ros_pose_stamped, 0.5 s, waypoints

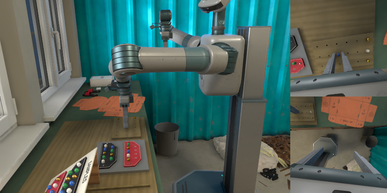R 324 -262 336, 0 0 -100, 0 -100 0, 128. L 525 143 43, -1 0 -100, 17 -98 0, 24. Base. Camera 300 1240 537, 10 -95 -29, -99 -10 -3
right_pose: {position: {x: 0.3244, y: -0.2618, z: 0.3358}, orientation: {x: 1.000, y: 0.000, z: -0.001, w: 0.000}}
right_gripper: {position: 0.1280}
left_pose: {position: {x: 0.5246, y: 0.1432, z: 0.0428}, orientation: {x: -0.996, y: -0.087, z: 0.003, w: 0.002}}
left_gripper: {position: 0.0240}
base: {forward: 0.0000, left: 0.0000, turn_left: 0.000}

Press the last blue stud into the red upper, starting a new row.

right_pose: {position: {x: 0.3244, y: -0.2620, z: 0.3356}, orientation: {x: 1.000, y: 0.000, z: -0.001, w: 0.000}}
left_pose: {position: {x: 0.5244, y: 0.1439, z: 0.0367}, orientation: {x: -0.996, y: -0.087, z: -0.002, w: 0.001}}
